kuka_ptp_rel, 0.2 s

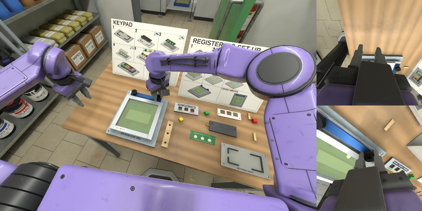R joints 116 -5 53 75 -29 -76 42, 502 65 944, 0 0 -100, 65 -76 0, 27. L joints 162 90 27 124 53 122 -115, 389 374 1013, 0 0 -100, 95 -30 0, 36. Torso joints 752. Base. Head 8 57. Camera 119 9 1455, 54 8 -84, 14 -99 0

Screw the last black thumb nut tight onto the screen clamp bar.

R: PTP_REL {A1 3.24, A2 -2.85, A3 -4.57, A4 0.03, A5 5.87, A6 3.06, A7 18.76}
R: GRIP(0.4)
L: PTP_REL {A1 0.03, A2 0.09, A3 0.03, A4 0.05, A5 -0.11, A6 0.13, A7 -0.06}
